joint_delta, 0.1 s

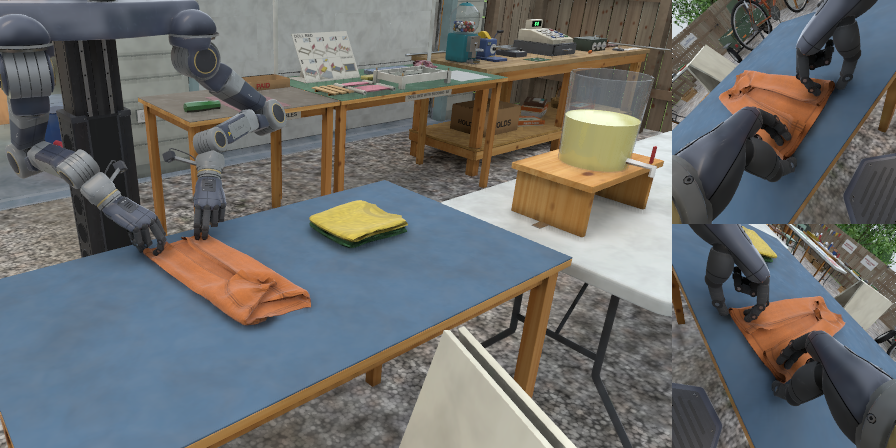R joints 9 -33 -16 127 18 -60 -31, 293 -69 17, 2 15 -99, 86 50 9, 26, tips 15 26 124, 24 68 126, 6 68 125, -10 40 66, -21 39 60. L joints 88 47 -144 127 4 -51 45, 290 71 16, -1 -13 -99, -87 50 -6, 26, tips 15 -26 124, 24 -68 125, 6 -67 124, -10 -40 66, -22 -40 59. Torso joints 566. Base. Camera 1480 -600 639, -66 63 -41, 68 73 3

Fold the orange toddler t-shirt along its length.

R496490507500512518486495t501505499i500496499m500498499r500500499l500500499 L494512493497487516522482t501483495i499507498m500506498r500500497l501500498 B500500500
